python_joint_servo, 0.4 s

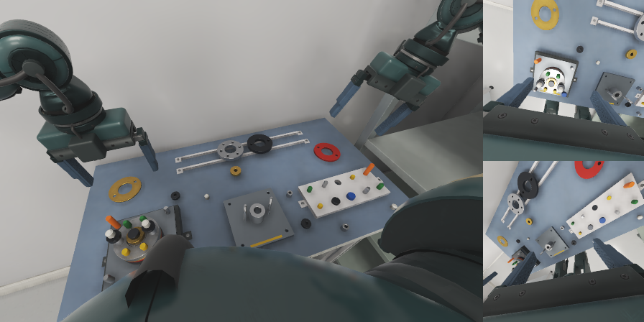R joints 23 101 -11 114 -62 84 -133, 353 -380 279, 11 31 -95, -42 -85 -32, 110. L joints 99 39 -87 113 -80 95 -106, 400 124 240, 0 0 -100, 0 -100 0, 110. Torso joints 463. Base. Camera 104 -25 529, 64 -21 -74, -32 -95 0
right.servo_j([0.394, 1.761, -0.192, 1.984, -1.074, 1.473, -2.315])
right.gripper.move(0.110)
left.servo_j([1.729, 0.675, -1.525, 1.964, -1.401, 1.653, -1.843])
left.gripper.move(0.110)
torso.move(0.463)
base.move(0.000, 0.000, 0.000)

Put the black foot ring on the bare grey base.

right.servo_j([0.613, 1.540, -0.422, 1.994, -1.144, 1.484, -2.230])
left.servo_j([1.727, 0.674, -1.527, 1.964, -1.404, 1.651, -1.842])
torso.move(0.464)
